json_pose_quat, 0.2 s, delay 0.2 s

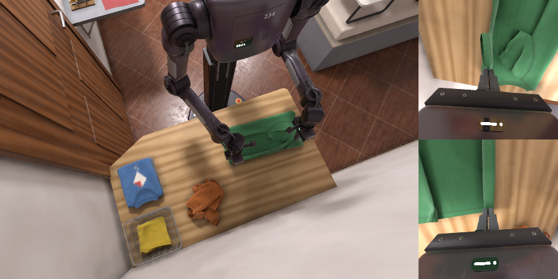R 438 -125 52, 19 0 -98, 98 1 19, 2. L 443 200 111, 19 0 -98, -98 0 -19, 2. Base. Camera 579 -315 1159, -24 10 -96, 33 94 1
{"right": {"position": [0.438, -0.125, 0.052], "rotation": [0.068, 0.701, 0.706, 0.068], "gripper": 0.002}, "left": {"position": [0.443, 0.200, 0.111], "rotation": [0.069, -0.704, 0.704, -0.069], "gripper": 0.002}, "base": [0.000, 0.000, 0.000]}

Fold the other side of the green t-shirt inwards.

{"right": {"position": [0.422, -0.125, 0.049], "rotation": [0.087, 0.700, 0.703, 0.089]}, "left": {"position": [0.399, 0.200, 0.097], "rotation": [0.087, -0.702, 0.702, -0.087]}}
